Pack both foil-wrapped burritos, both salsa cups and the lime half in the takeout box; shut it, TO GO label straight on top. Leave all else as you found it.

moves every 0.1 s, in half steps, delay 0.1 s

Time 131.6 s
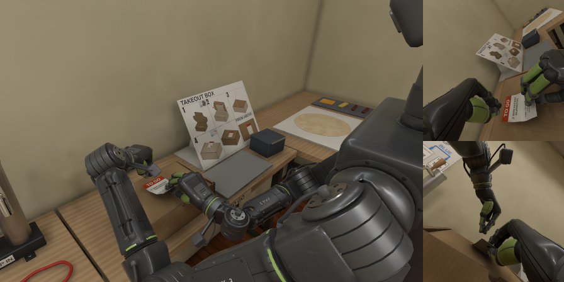C529 R471624395434548557464412532000t514542623i523553625m505552625r490543556l478542551e575624406 L454617405501594534478534408000t514459624i524452625m506448625r491459562l479460556e484613313

R503506498e494494506 L524526523
R504502500499500498500 L518532517r499500501
L511530510
L507528503
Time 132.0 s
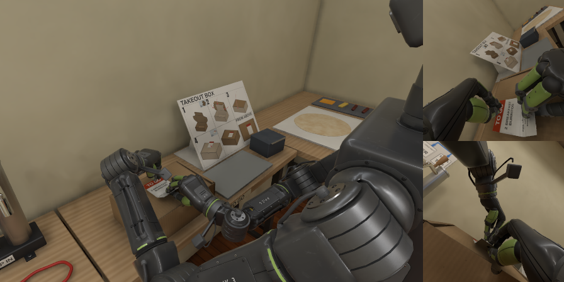C529 R471625395434550557462413533000t514542623i523553625m505552625r490543556l478542551e575623407 L458624409501594534478534408000t514459624i524452625m506448625r490459562l479460556e487616314

L504524500
L503514501500498500500
L503512501t501491497i500501499m500503499
L503512501t502485494i499504498m499507497r500500498l500500499
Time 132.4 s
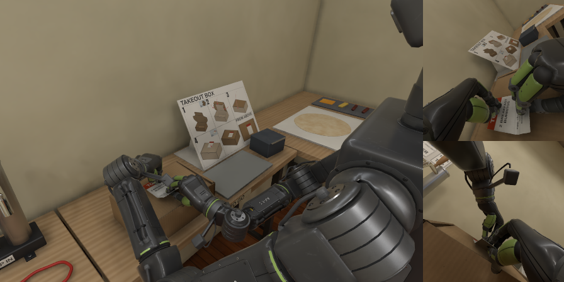C529 R471625395435550557462413533000t514542623i523553625m505552625r490543556l478542551e575623407 L458626409501594535479534408000t514457624i524451625m506448625r490459563l479460556e488617314

L504504500t502485493i499504497r500500497l500499498
L506488498t502488495i499503498m499506497
L515482490t502490495i499502498m500505497r500499497l501499498
L526484478t501495497i499501499m500503498r500499497l500499498
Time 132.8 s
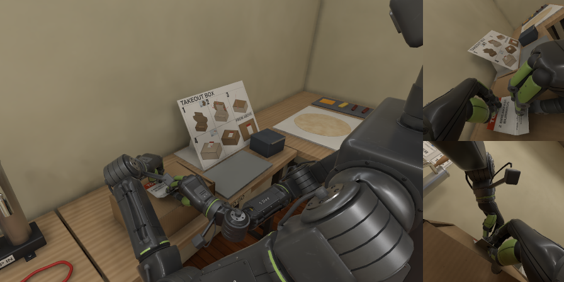C529 R471625395435550557462413533000t514542623i523553625m505552625r490543556l478542551e575623407 L459625408501594534479534408000t514455623i525451625m506448625r490459560l479459554e487617313

Rt500516494m500490494 L527502475t500500499i500499501m500501500l500499498
L516516485l500500499
L507518496m500501500r500500501l501501501
Li499501499r500500502
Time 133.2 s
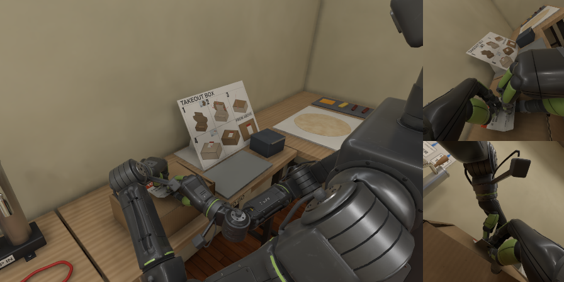C529 R472625395435550557462413533000t514542624i523552625m504552625r490543556l478542551e575623407 L462627405501594534479534408000t514456622i525449626m506447625r490458558l478459552e490620309

Lt501492497i498504498m499504498l501501502
Lt502485494i497508497m499508496l500500501
Lt502483492i497509496m499509495r500499498l500499499
L502506503l500499498
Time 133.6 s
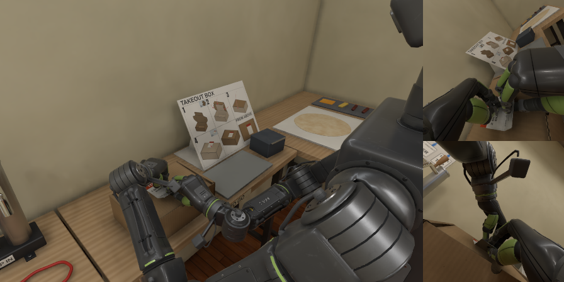C529 R471625395435550557462413533000t514542624i523552625m504552625r490543556l478542551e575623407 L462627405501594534479534408000t514453622i524450625m505448625r490458559l478459554e490620308

L502508503t502486494
L502510503t503485494r500499498l500499498
L502514503
Lt503484494
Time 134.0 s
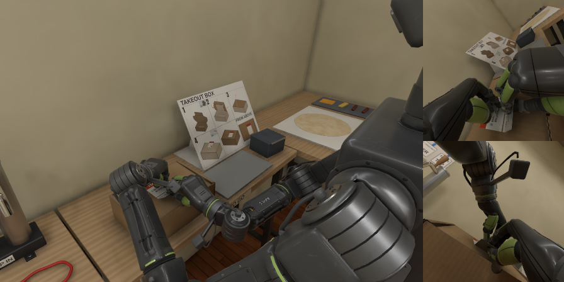C529 R471625395435550557462414533000t514541624i523552625m504552625r490543556l478542551e575623407 L462628405501594535479535409000t514452622i524451624m505448624r490457556l478458551e490620309

L502516503
Li497508497m501509496
hold
Lt503485493i496508497
hold
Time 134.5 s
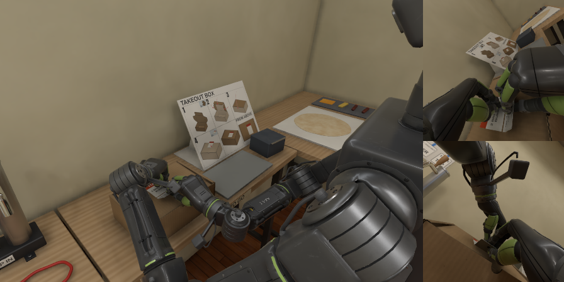C529 R471625395435550557462414533000t514541624i523552625m504552625r490543556l478542551e575623407 L462628405501594535479535409000t515451622i525451625m507447625r490457556l478458551e490620309

hold
R503492498t500509497i500496498m501495497 L505518504m499510494
R503490498t499500500i500499500m500499500e490490506
R503490498t500498500i500502500m500502500e488486510
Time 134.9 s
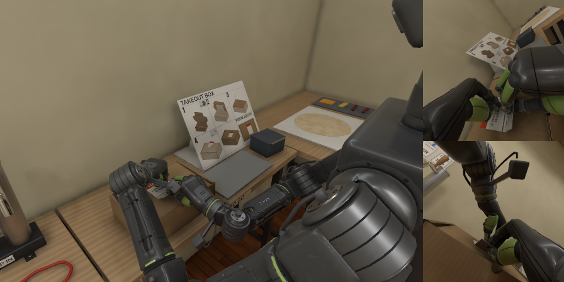C529 R471625395435550557462414533000t514541624i523552625m505552624r490543556l478542551e574622408 L462628405501594535479535409000t515451622i524450625m507447625r490457556l478458551e490620309

R505490497t500497499i499505500m499505500e489488509
R507490496t501494499i500508500m500508500r500499502l500499501
R507490496t501495499i501507501m501507501r500497503l500500503
R508492495t501497499i501505501r500498506l500499503
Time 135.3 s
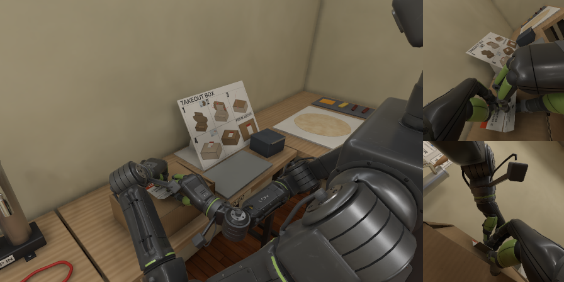C529 R472624395435550557462413533010t514532625i523557625m504558624r490542557l478541552e573621409 L462628405501594535479535409000t515451622i523450625m507447625r490457556l478458551e490620309

R509494492m501502500r500499504l501498506
Rm501501500
R508494490m501501500r500501504l500500503
R508494490t500501500l500500502
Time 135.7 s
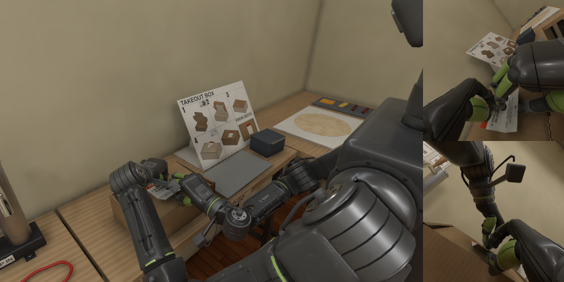C529 R472624395435550557462413533015t515530624i523561626m506561625r490540562l479539557e573621409 L462628405501594535479535409000t515451622i523450625m507447625r490457556l478458551e490620309

R508494490r500500502
Rt501502500r500500502
R507496493t501503499r500499501l501500501
R507496493
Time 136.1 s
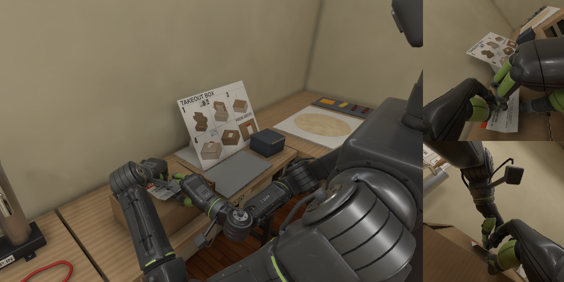C529 R473624394435550557462413533016t515530625i523561626m506561625r490541565l478539559e573621409 L462628405501594535479535409000t515451622i523450625m507447625r490457556l478458551e490620309

Rt501503499
Rt500503499
R506496494
R506496494t500503499
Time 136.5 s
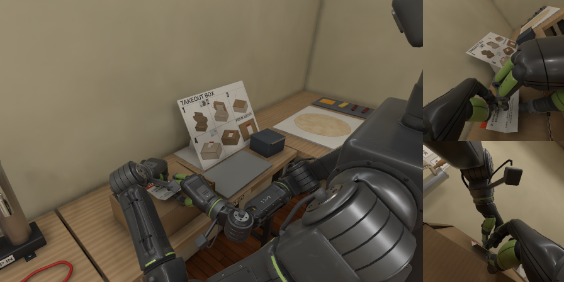C529 R473624394435550557462413533014t515531624i523561626m506561625r490540566l479539559e574622409 L462628405501594535479535409000t515451622i523450625m507447625r490457556l478458551e490620309

R506496494
Rt500501500
Rt500499501
L502520503
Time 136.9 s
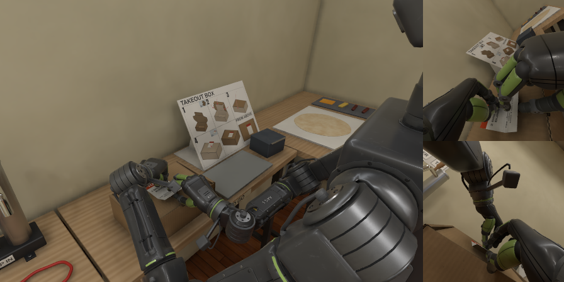C529 R474623393434550557462413533012t515533624i523561626m506561625r490540566l479539559e574622409 L462628405501594535479535409000t515451622i523450625m507447625r490457556l478458551e490620309

hold
hold
hold
R499500503
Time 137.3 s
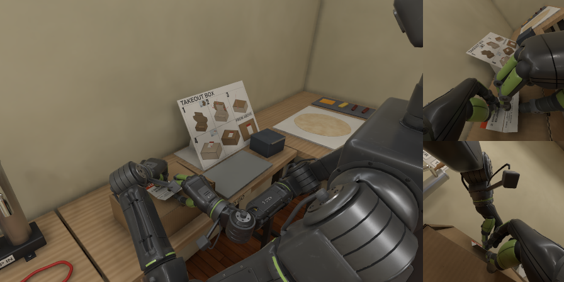C529 R474623393434550557462413533013t515532625i523561626m506561625r490540566l479539559e574622409 L462628405501593535479535409000t515451622i523450625m507447625r490457556l478458551e490620309

R498500504
hold
hold
hold
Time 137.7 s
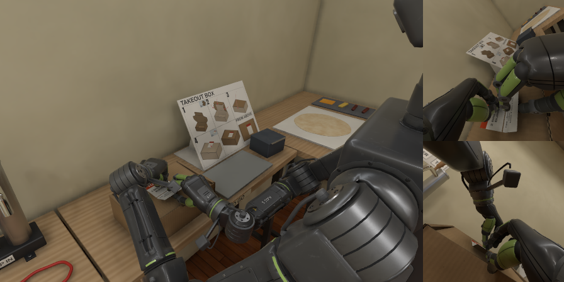C529 R474624393434550557462413533013t515532625i523561626m506561625r490540566l479539559e574622409 L462628405501593535479535409000t515451622i523450625m507447625r490457556l478458551e490620309

R515498490 L506502501
R529498479 L511486498
R540492477 L521480489
R549484483e516508506 L530480476i497510495
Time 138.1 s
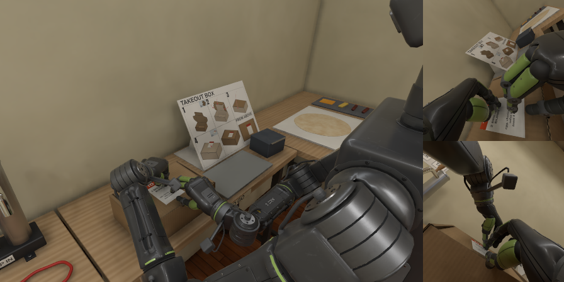C529 R478623390435550556462414533013t515532625i523561626m506561625r490540566l479539560e576624408 L464626405502594534479534408000t515451622i523450626m507447625r490457556l478458551e490620308

R556478506e526504529 L538492463
R558474534e536502546 L540506462
R557474549e544500553 L530524473
R556476550e542496551 L516534488
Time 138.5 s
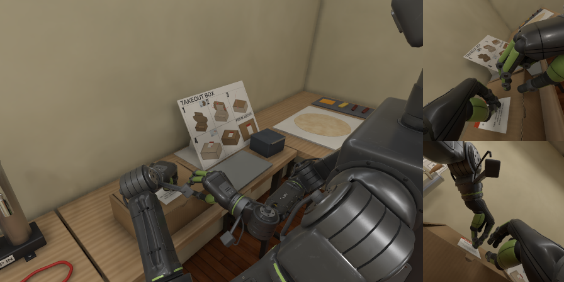C529 R491618395434550556462413533013t515532625i523561626m506561625r490540566l479539560e584624417 L471627397501594534479534408000t515451622i523449625m507447625r490457556l478458551e493623300

R548480541 L507522496
R534484528
R516492514 L504518500
hold
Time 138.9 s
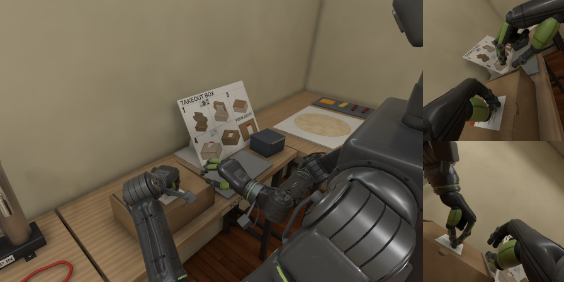C529 R498615401434550557462413533013t515532625i523561626m506561625r490540566l479539560e590624423 L472628397501593536479535409000t515450622i523449625m507447625r490457556l478458551e494624299

hold
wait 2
R503498501
hold
hold
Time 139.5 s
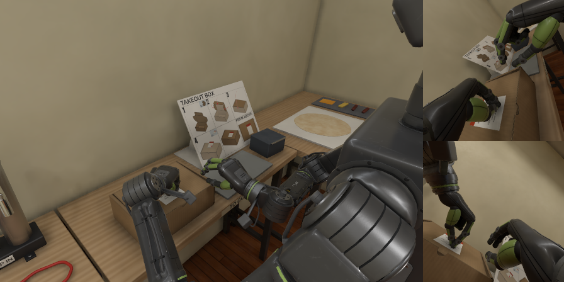C529 R498615401434550557462413533013t515532625i523561626m506561625r490540566l479539560e590624423 L472628397501593536479535409000t515450622i523449625m507447625r490457556l478458551e494624299

R513494509t500495500i500506500m500506500 L501498494
R524486518t500489500i500512500m500511500 L497478485t502495498i499503498m499504497r500501502l500501501
R530482524 L485454469t501514502i501490501m500491500r500501503l501502505
R533480526e526488529 L472440449t500526503i501480501m499482501r500502508
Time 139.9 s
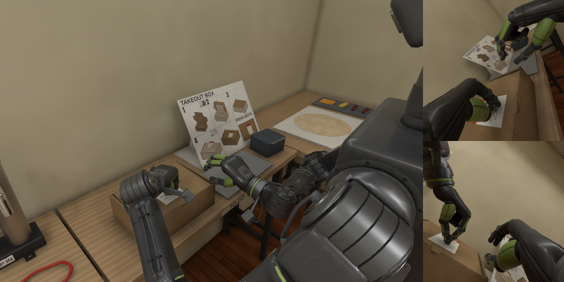C529 R502613404435550557462413533031t515524625i523570626m506570625r490540566l479539560e594623426 L470624393501594534479534408000t515451622i524447625m507445625r490458558l478459552e492622297

R540478529e529486534 L462442429t501525503i501485501m500485500r500502507
R542478532e536486534 L455448419t500519501i500487499m499489500
R537480531e534488528 L453452416r500501503l500500502
R532482527e528488525 L454456420
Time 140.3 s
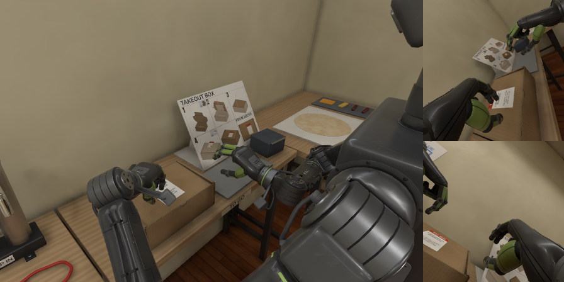C529 R510609411434550557462413533036t515522624i523573626m506572625r490540566l479539560e601620433 L460612376501594535479534408033t515477624i524429625m506429625r490460565l479460556e487615287

R527484523e525490520 L463466436m500499500
R522486519e521490515 L474472452498502501500l500500502
R514492510 L487484475
R507498503
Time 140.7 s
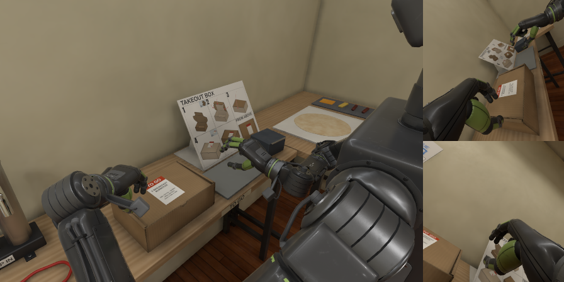C529 R514606415434550557462413533036t515521624i523573626m506572625r490540566l479539560e605618437 L453606365501594534478534408036t515479624i524428625m506428625r490460566l478460559e485611281

L503498501l500501501
hold
hold
Ll501500500
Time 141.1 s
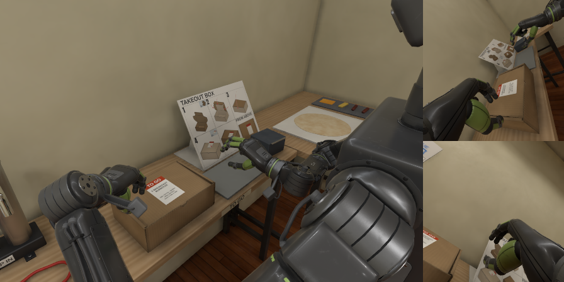C529 R514606415435550557462413533036t515521624i523573626m506572625r490540566l479539560e605618437 L453606365501594534478534408036t515479624i524428625m506428625r490460566l478461560e485611281

hold
hold
hold
hold
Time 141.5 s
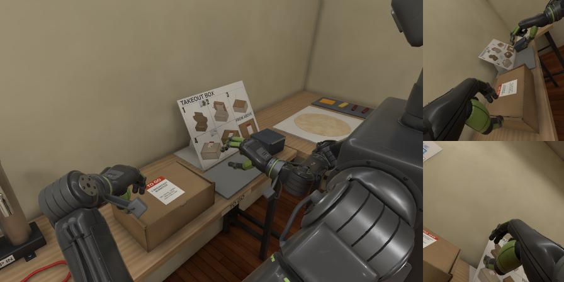C529 R514606415435550557462413533036t515521624i523573626m506572625r490540566l479539560e605618437 L453606365501594534478534408036t515479624i524428625m506428625r490460566l479461560e485611281

done
